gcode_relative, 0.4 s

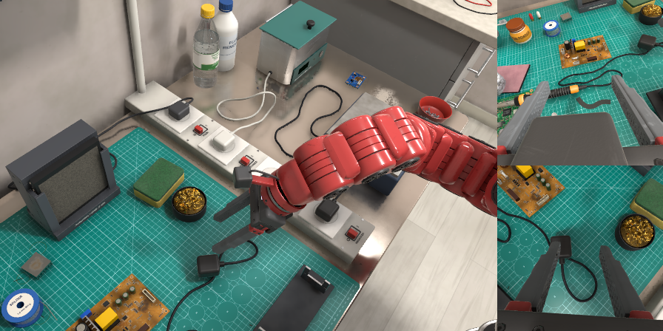R 619 -271 105, 57 -7 -82, -11 -99 0, 50. L 681 14 168, 48 -66 -58, -83 -56 -4, 80. Camera 685 89 750, -16 -61 -78, -99 12 11

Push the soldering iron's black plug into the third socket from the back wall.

T1 G91 G1 X0.0 Y10.4 Z-4.9 A-0.1 B-0.3 C2.7 S50.0
